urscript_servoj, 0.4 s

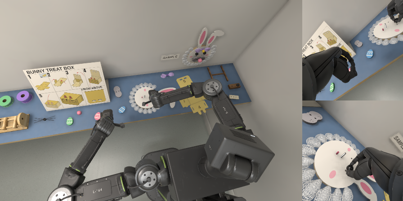R joints 90 1 -115 88 51 -71 106, 520 83 53, 0 0 -100, 100 -6 -1, 8, tips 13 26 104, 13 54 105, 6 37 54, -8 36 48, -18 34 44. L joints 107 100 -114 137 57 -59 46, 394 349 150, 0 0 -100, -100 0 0, 0, tips 14 -34 89, 17 -43 91, 6 -37 57, -8 -35 51, -18 -34 46. Torso joints 764. Base. Camera 99 236 1019, 38 -14 -91, -21 -98 7
servoj([1.5717, 0.0161, -2.0014, 1.5367, 0.8988, -1.2320, 1.8508]) # right
rq_move(231) # right
set_thumb([0.013, 0.026, 0.104]) # right
set_index([0.013, 0.054, 0.105]) # right
set_middle([0.006, 0.037, 0.054]) # right
set_ring([-0.008, 0.036, 0.048]) # right
set_little([-0.018, 0.034, 0.044]) # right
servoj([1.8729, 1.7439, -1.9919, 2.3961, 0.9953, -1.0336, 0.7967]) # left
rq_move(255) # left
set_thumb([0.014, -0.034, 0.089]) # left
set_index([0.017, -0.043, 0.091]) # left
set_middle([0.006, -0.037, 0.057]) # left
set_ring([-0.008, -0.035, 0.051]) # left
set_little([-0.018, -0.034, 0.046]) # left
set_torso([0.764])
set_base([0.000, 0.000, 0.0000])

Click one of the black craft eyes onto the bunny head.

servoj([1.5545, 0.0087, -2.0102, 1.5211, 0.8849, -1.2302, 1.8574]) # right
rq_move(255) # right
set_thumb([0.013, 0.033, 0.102]) # right
set_index([0.014, 0.047, 0.104]) # right
set_middle([0.006, 0.038, 0.054]) # right
set_little([-0.018, 0.034, 0.043]) # right
set_thumb([0.015, -0.036, 0.089]) # left
set_index([0.017, -0.041, 0.091]) # left
set_middle([0.006, -0.037, 0.056]) # left
set_ring([-0.009, -0.035, 0.050]) # left
set_little([-0.018, -0.034, 0.045]) # left
